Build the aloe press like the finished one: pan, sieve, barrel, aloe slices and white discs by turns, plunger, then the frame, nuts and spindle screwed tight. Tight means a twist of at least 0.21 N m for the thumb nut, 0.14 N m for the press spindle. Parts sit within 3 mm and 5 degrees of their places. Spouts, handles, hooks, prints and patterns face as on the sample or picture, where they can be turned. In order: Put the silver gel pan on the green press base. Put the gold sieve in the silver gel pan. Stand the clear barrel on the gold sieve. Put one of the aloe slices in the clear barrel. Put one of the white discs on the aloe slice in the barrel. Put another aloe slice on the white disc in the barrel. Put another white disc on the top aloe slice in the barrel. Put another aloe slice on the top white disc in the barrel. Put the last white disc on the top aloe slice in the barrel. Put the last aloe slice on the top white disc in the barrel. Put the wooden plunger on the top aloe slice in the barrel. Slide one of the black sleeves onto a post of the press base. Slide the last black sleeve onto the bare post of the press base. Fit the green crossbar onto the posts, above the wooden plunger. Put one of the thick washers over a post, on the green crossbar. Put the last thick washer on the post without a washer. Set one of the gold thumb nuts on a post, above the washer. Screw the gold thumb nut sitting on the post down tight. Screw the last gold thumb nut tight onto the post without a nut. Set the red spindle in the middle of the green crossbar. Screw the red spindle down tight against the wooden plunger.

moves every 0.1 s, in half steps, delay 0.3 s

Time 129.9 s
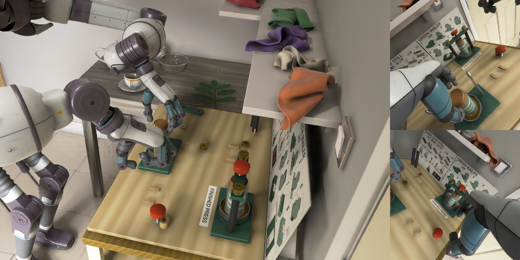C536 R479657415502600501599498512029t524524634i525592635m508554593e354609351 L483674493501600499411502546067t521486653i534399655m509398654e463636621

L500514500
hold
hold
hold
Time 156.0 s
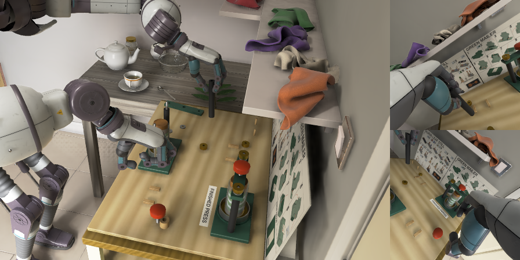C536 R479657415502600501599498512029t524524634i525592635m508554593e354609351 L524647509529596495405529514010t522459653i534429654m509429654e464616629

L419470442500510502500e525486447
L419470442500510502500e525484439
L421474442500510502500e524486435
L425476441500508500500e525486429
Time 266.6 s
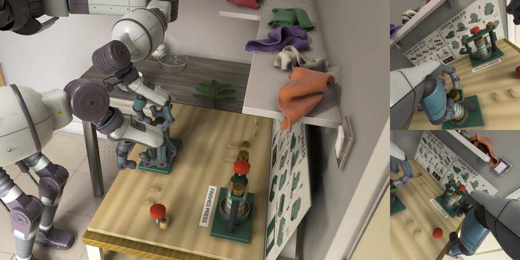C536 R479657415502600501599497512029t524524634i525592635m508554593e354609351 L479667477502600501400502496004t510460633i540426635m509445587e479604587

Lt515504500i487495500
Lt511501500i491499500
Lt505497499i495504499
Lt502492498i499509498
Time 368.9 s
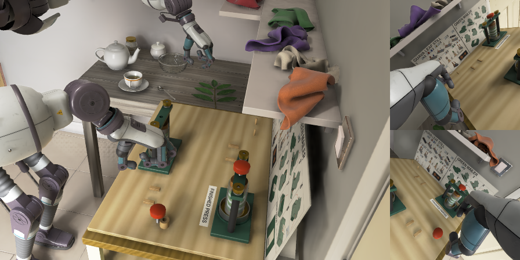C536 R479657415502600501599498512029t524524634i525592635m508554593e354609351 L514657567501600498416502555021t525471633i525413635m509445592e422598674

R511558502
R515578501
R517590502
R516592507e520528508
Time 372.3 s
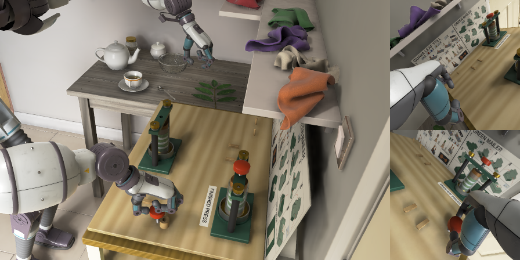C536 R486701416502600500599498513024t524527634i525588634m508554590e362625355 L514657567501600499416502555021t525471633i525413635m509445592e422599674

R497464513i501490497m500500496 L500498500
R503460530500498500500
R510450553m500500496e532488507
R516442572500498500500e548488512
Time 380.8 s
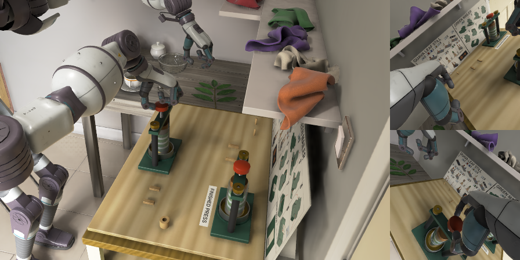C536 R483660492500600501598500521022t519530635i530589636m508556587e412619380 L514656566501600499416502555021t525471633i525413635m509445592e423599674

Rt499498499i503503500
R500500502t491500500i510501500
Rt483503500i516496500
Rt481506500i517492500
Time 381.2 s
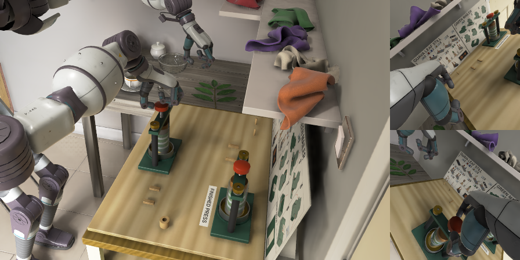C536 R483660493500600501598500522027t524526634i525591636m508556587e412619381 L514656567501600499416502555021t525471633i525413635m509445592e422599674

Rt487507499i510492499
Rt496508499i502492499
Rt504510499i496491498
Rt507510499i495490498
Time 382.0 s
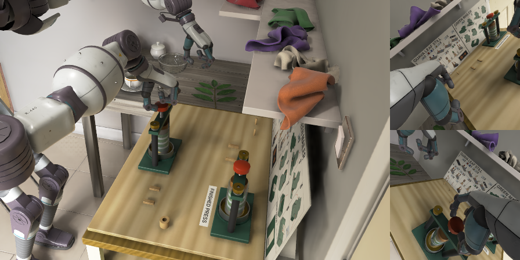C536 R483660493500600501598500521013t503535634i544580635m508556587e413619381 L514656566501600499416502555021t525471633i525413635m509445592e423599674

Rt513504497i491496497
Rt514504497i491494497
Rt513504497i491493497
Rt511505496i492491496
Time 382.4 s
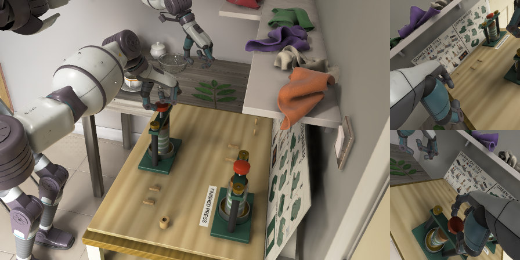C536 R483660493500600501598500522016t508533635i540584636m508556587e413619381 L514656566501600499416502555021t525471633i525413635m509445592e423599674

Rt509506496
Rt504498498i497500499
Rt502497499i500503500
Rt500497499i501504500
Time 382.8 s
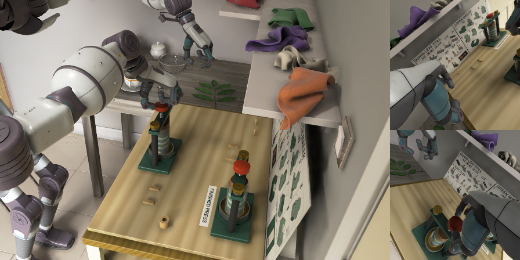C536 R483660492500600501598500521023t520529635i528589636m508556587e412619380 L514656566501600499416502555021t525471633i525413635m509445592e423599674

R500500502t494499499i506502500
Rt486501500i514498500
Rt481505500i518494500
Rt484507500i514493500
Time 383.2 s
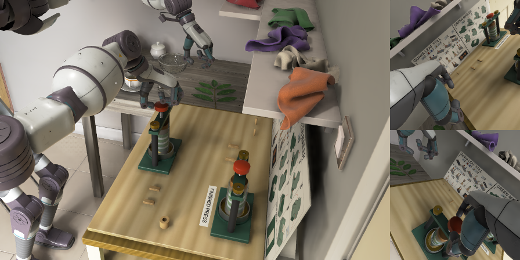C536 R483660493500600501598500522028t524525634i525591635m508556587e413619381 L514656567501600499416502555021t525471633i525413635m509445592e422599674

Rt493508500i505492500
Rt501509499i498491498
Rt507510498i495490497
Rt508508499i495492498
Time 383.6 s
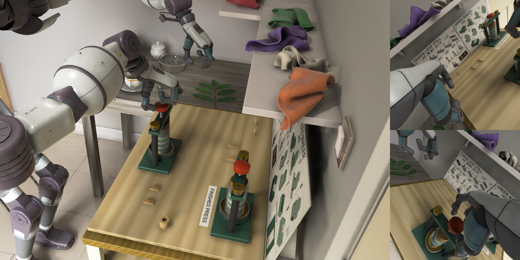C536 R483660493500600501598500522022t504529634i544587636m508556587e413619381 L514656567501600499416502555021t525471633i525413635m509445592e422599674

Rt508506499i495494498
Rt509505499i494495498
Rt510505498i492495497
Rt512504498i491496497
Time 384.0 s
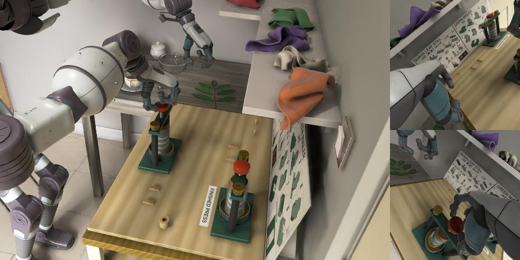C536 R483660493500600501598500521013t504535634i544580635m508556587e413619381 L514656566501600499416502555021t525471633i525413635m509445592e422599674

Rt513504497i490495497
Rt514504496i491493496
Rt512505496i492492496
R503502503t510506496i495491497
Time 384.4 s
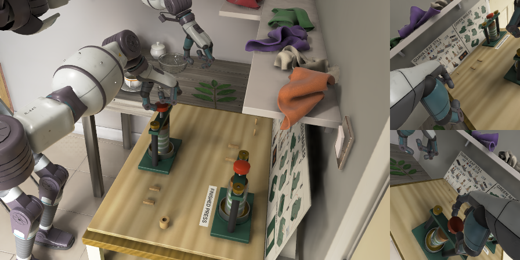C536 R483660493500600501598500522017t508533635i539584636m508556587e412619381 L514656566501600499416502555021t525471633i525413635m509445592e423599674

Rt504498498i496499499
Rt502497499i499502500
Rt501497499i500504500
Rt497498499i504503500
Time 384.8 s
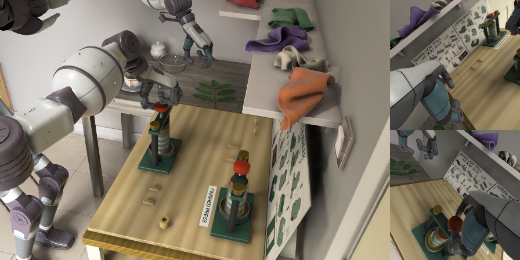C536 R483661492500600501598500521023t522529635i526589636m508556587e412619380 L514656566501600499416502555021t525471633i525413635m509445592e423599674

Rt490500500i511500500
Rt483503500i517495500
Rt482507500i516492500
Rt489507500i509492500
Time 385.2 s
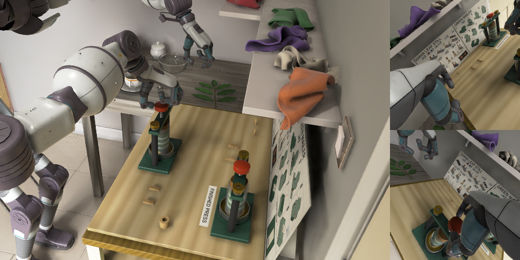C536 R483661493500600501598500522029t523525634i526592636m508556587e413619381 L514656567501600499416502555021t525471633i525413635m509445592e422599674

Rt498509500i501492499
Rt505510499i496490498
Rt507510498i495491497
Rt508507499i495494498
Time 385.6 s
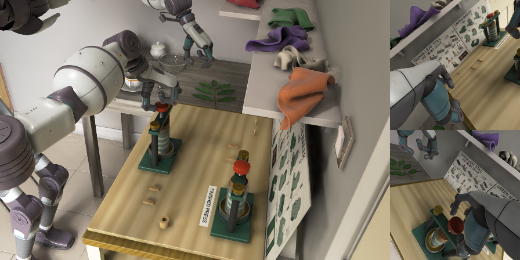C536 R483661493500600501598500522021t504530634i545586636m508556587e413619381 L514656567501600499416502555021t525471633i525413635m509445592e423599674

Rt509506498i494495497
Rt510505498i493496497
Rt511505498i492496497
Rt513504497i491495497
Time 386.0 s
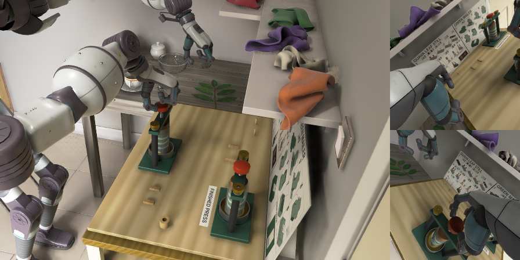C536 R483660493500600501598500521013t504535634i544580635m508556587e413619381 L514656566501600499416502555021t525471633i525413635m509445592e422599674

R502502502t513504497i490494497
Rt513504496i491493496
Rt511505496i492491496
Rt509506496i496490497
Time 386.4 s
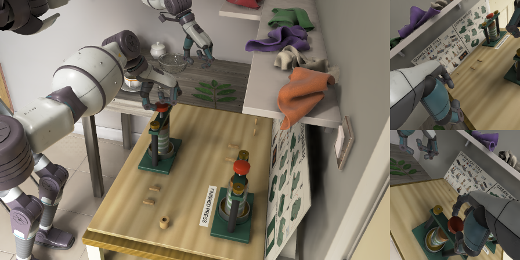C536 R483660493500600501598500522018t511533635i537586636m508556587e412619380 L514656566501600499416502555021t525471633i525413635m509445592e423599674

Rt503497499i498500500
Rt501496499i500504500
Rt499497499i502504500
Rt492499499i508501499
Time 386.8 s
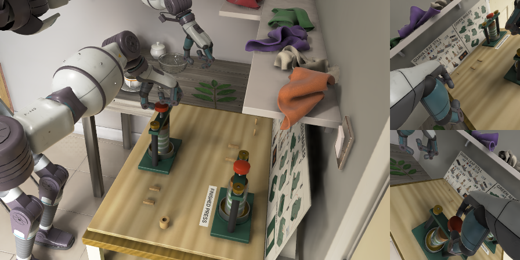C536 R483661492500600501598500521024t523528635i525589635m508556587e412619380 L514656566501600499416502555021t525471633i525413635m509445592e422599674

Rt484502500i515497500
Rt481506500i518493500
Rt486507500i512492500
Rt495508499i504492499
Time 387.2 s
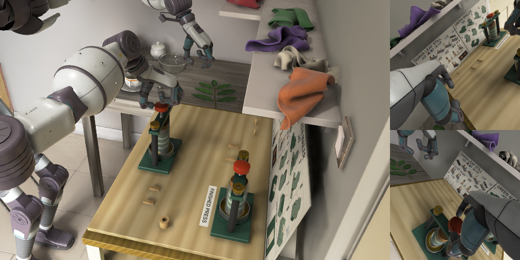C536 R483661493500600501598500522029t521525634i528592635m508556587e413619381 L514656567501600499416502555021t525471633i525413635m509445592e422599674

Rt503510499i497491498
Rt507511499i495490498
Rt508507499i495493498
Rt508506499i494494498
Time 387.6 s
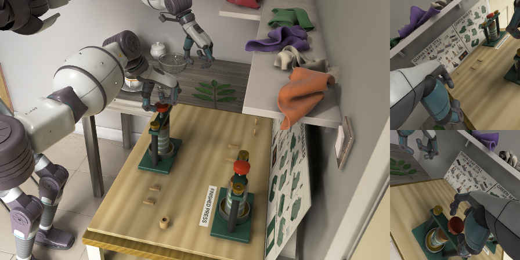C536 R483661493500600501598500522019t502531634i546584635m508556587e413619381 L514656566501600499416502555021t525471633i525413635m509445592e422599674

Rt509505498i493495497
Rt511505498i492496497
Rt512504497i491496497
Rt514504497i491495497
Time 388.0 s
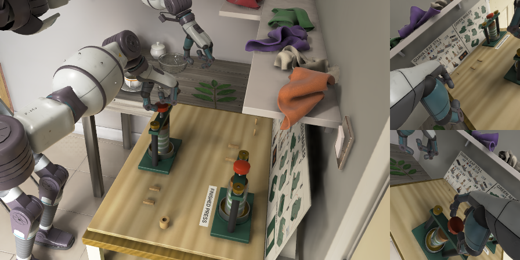C536 R483660493500600501598500521014t505534634i543581635m508556587e413619381 L514656566501600499416502555021t525471633i525413635m509445592e422598674

Rt513504497i491493497
Rt511505496i492491496
Rt509506496
Rt504498498i497499499
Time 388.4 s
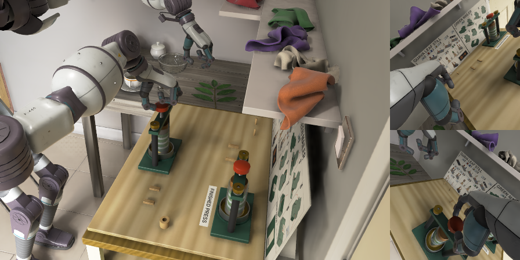C536 R483660492500600501598500522020t514532635i535588636m508556587e412619380 L514656566501600499416502555021t525471633i525413635m509445592e423599674

Rt502497499i499503500
Rt501497499i500504500
Rt496498499i505502500
Rt487500500i512499500
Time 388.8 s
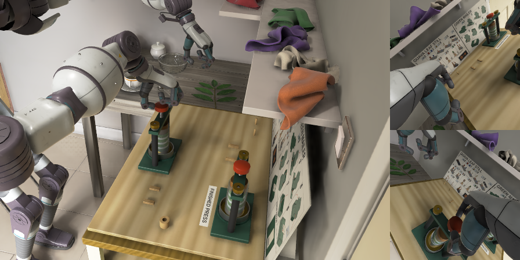C536 R483661492500600501598500521024t523528635i526588635m508556587e412619380 L514656566501600499416502555021t525471633i525413635m509445592e423599674

R500502500t481504500i517494500
Rt483507500i515493500
Rt491508500i507493500
Rt500509500i500492499
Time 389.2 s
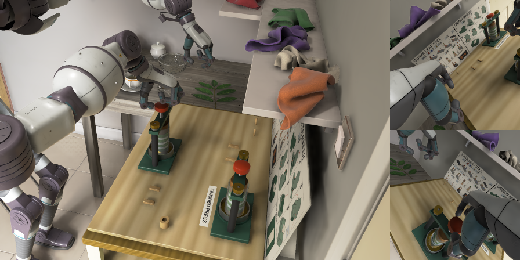C536 R483661493500600501598500522029t518525633i531592636m508556587e413619381 L514656567501600499416502555021t525471633i525413635m509445592e422599674

Rt506510499i495490498
Rt508508499i495492498
Rt508506498
Rt509505498i495494497
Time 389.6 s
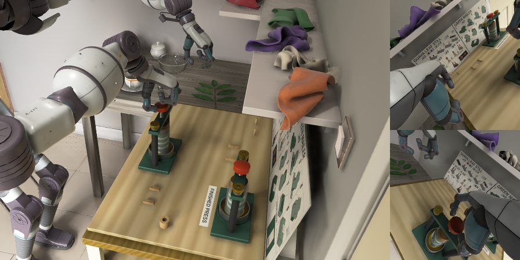C536 R483661493500600501598500521017t502533634i545584636m508556587e413619381 L514656566501600499416502555021t525471633i525413635m509445592e422599674

Rt510505498i493495497
Rt511504498i491496497
Rt513504497i490495496
Rt513504497i490494497
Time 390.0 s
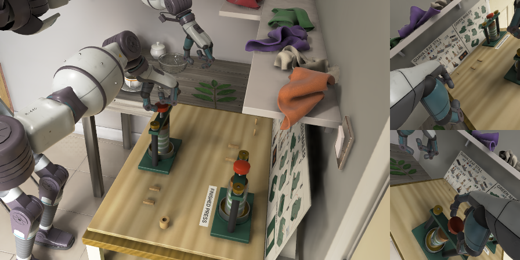C536 R483661493500600501598500521014t506534634i543581636m508556587e412619381 L514656566501600499416502555021t525471633i525413635m509445592e423599674

Rt513505496i492492496
Rt511505496i493491496
Rt506497498i496499499
Rt503497499i498501500
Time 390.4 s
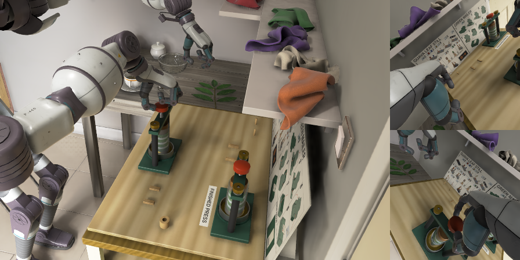C536 R483661493500600501598500522021t515531635i533588636m508556587e412619380 L514656566501600499416502555021t525471633i525413635m509445592e422599674

Rt501497499i500503500
Rt498498499i502503500
Rt491500500i510500500
Rt483503500i516496500
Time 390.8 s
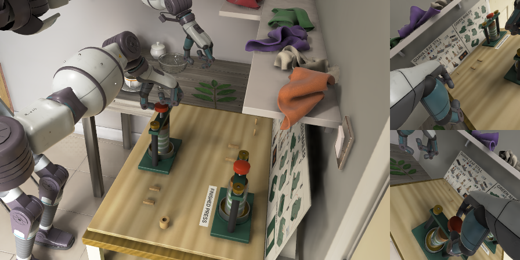C536 R483661493500600501598500521025t523527634i525589635m508556587e412620380 L514656566501600499416502555021t525471633i525413635m509445592e423599674

Rt481506500i517492500
Rt487507500i510493500
Rt497508499i502492499
Rt505510499i497491498
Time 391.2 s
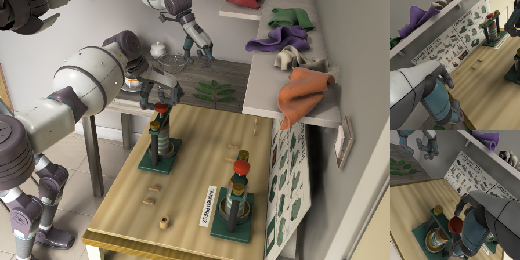C536 R483661493500600501598500522027t514526634i536591636m508556587e413619381 L514656567501600499416502555021t525471633i525413635m509445592e422599674

Rt507510498i495490497
Rt508507499i495493498
Rt508506499i494494498
Rt510505498i493495497
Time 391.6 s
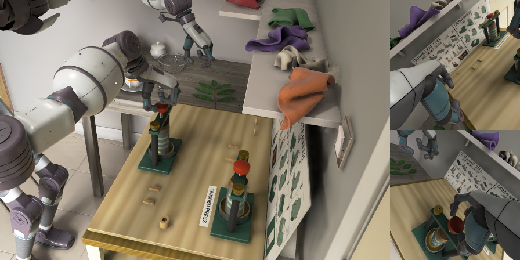C536 R483661493500600501598500521014t503534634i544581635m508556587e413619381 L514656567501600499416502555021t525471633i525413635m509445592e422599674

Rt511505498i492496497
Rt513504497i491496496
Rt513504497i490494496
Rt513504496i491492496
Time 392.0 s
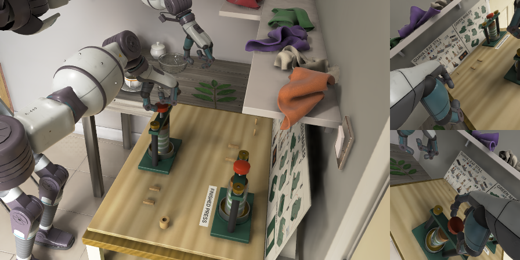C536 R483661493500600501598500521015t506534634i542582636m508556587e413619381 L514656566501600499416502555021t525471633i525413635m509445592e422598674

Rt511505496i493491496
Rt509506496i496490497
Rt503497499i497500500
Rt501496499i499503500
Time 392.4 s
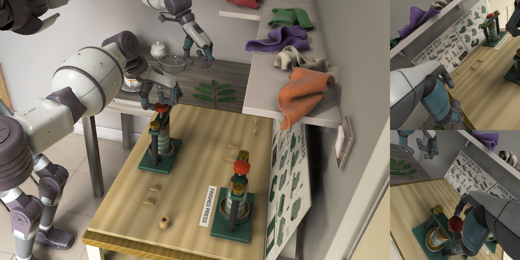C536 R483661492500600501598500521021t518531635i530589636m508556587e412619380 L514656566501600499416502555021t525471633i525413635m509445592e423599674

Rt500497499i501504500
R500500502t494499499i507502499
Rt486501500i514498500
Rt481505500i518494500
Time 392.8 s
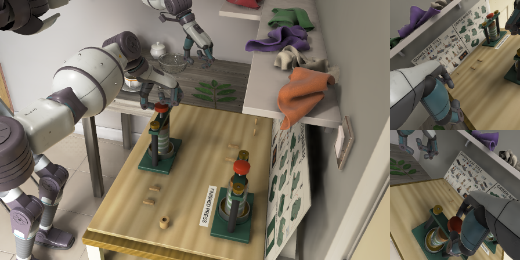C536 R483661493500600501598500522027t524526634i525590636m508556587e412619381 L514656566501600499416502555021t525471633i525413635m509445592e423599674

Rt484507500i514493500
Rt493508500i506492500
Rt502509499i498491498
Rt506510499i494490498
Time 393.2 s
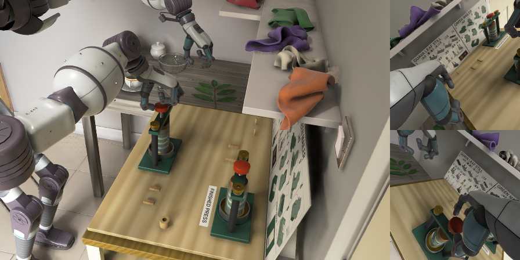C536 R483661493500600501598500522026t510527634i540589636m508556587e413619381 L514656567501600499416502555021t525471633i525413635m509445592e422599674

Rt508508499
Rt508506499i495494498
Rt509505498i494495497
Rt511505498i493496497
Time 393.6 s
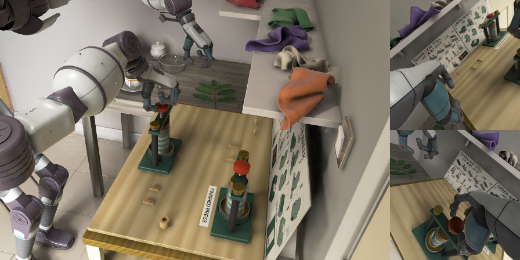C536 R483661493500600501598500521013t504535634i544580635m508556587e413619381 L514656566501600499416502555021t525471633i525413635m509445592e422599674

Rt512504498i492496497
Rt513504497i491495497
Rt513504497i490494497
Rt512505496i491492496
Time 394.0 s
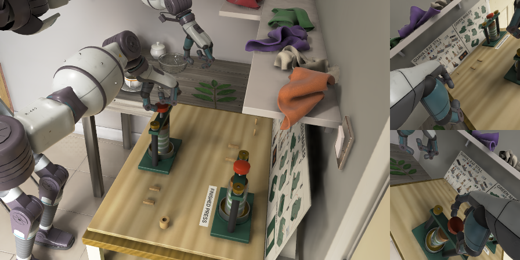C536 R483661493500600501598500522016t507534634i541583636m508556587e412619381 L514656566501600499416502555021t525471633i525413635m509445592e423599674

Rt511506496i494491497
Rt505498498i496499499
Rt502497499i498502500
Rt501497499i500504500
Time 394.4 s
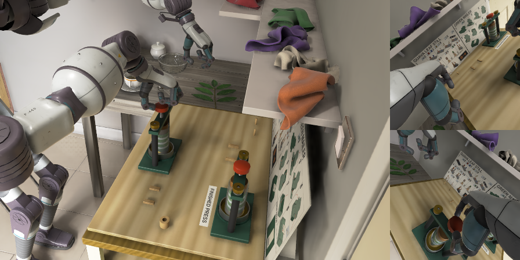C536 R483661493500600501598500522022t519530635i529589636m508556587e412619380 L514656566501600499416502555021t525471633i525413635m509445592e422599674

Rt497498499i504502500
Rt489500499i511499499
Rt482503500i517495500
Rt482507500i516493500
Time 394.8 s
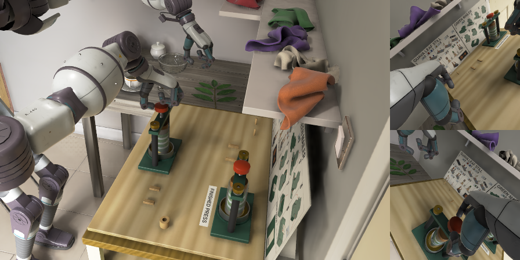C536 R483661493500600501598500522027t523526634i525590636m508556587e412620381 L514656566501600499416502555021t525471633i525413635m509445592e422599674

Rt489507500i509493500
Rt498509500i501492499
Rt505510499i496490498
Rt507510498i495490497
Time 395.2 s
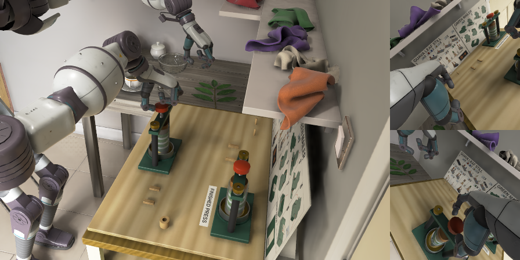C536 R483661493500600501598500522023t506528634i543588636m508556587e413619381 L514656567501600499416502555021t525471633i525413635m509445592e422599674

Rt508507499i495494498
Rt509505499i494495498
Rt510505498i493496497
R500502500t511505497i492496497
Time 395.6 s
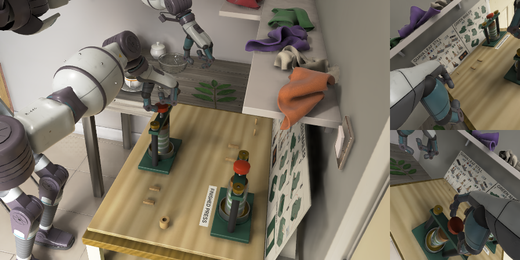C536 R483661493500600501598500521013t503535634i544580635m508556587e413619381 L514656566501600499416502555021t525471633i525413635m509445592e422599674

Rt513504497i491496497
Rt513504497i490494497
Rt513504496i491492496
Rt511505496i493491496
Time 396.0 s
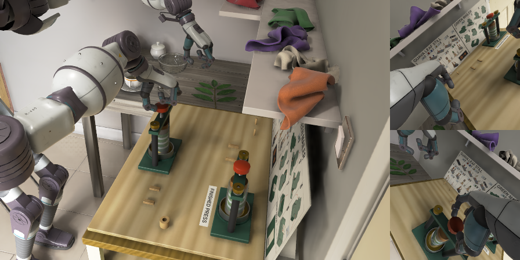C536 R483661493500600501598500522017t509533635i540584636m508556587e412619381 L514656566501600499416502555021t525471633i525413635m509445592e423599674

Rt508506496i496490497
Rt502497499i498501500
Rt501496499i500504500
Rt499497499i502504500
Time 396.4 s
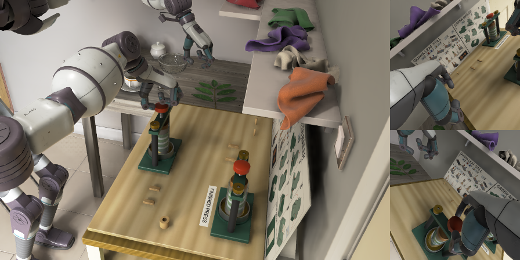C536 R483661492500600501598500521023t522529635i527589636m508556587e412620380 L514656566501600499416502555021t525471633i525413635m509445592e423599674

R500502502t492499500i508501500
Rt484502500i515497500
Rt481506500i518493500
Rt486507500i512492500
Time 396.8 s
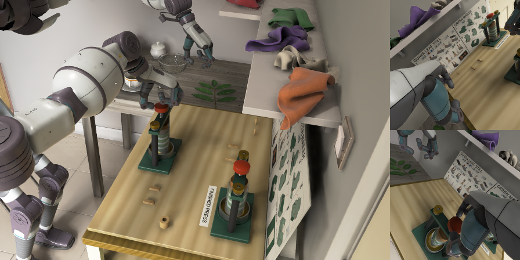C536 R483661493500600501598500522029t524525634i526592635m508556587e412620381 L514656567501600499416502555021t525471633i525413635m509445592e422599674

Rt495508499i504492499
Rt503509499i497491498
Rt506510498i494490497
Rt508507499i495493498
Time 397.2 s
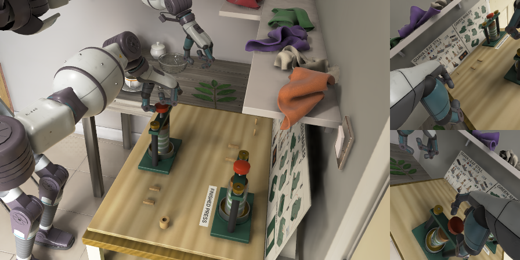C536 R483661493500600501598500522021t504530634i545586636m508556587e413620381 L514656566501600499416502555021t525471633i525413635m509445592e423599674

Rt508506499i495494498
Rt510505499i494495498
Rt510505498i492496497
Rt512504497i491496497
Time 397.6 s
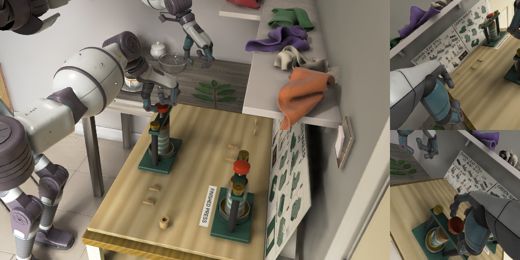C536 R483661493500600501598500521013t504535634i544580635m508556587e412620381 L514656566501600499416502555021t525471633i525413635m509445592e422599674

Rt513504497i490495497
Rt513504496i491493496
Rt512505496i492491496
Rt509506496i495490497
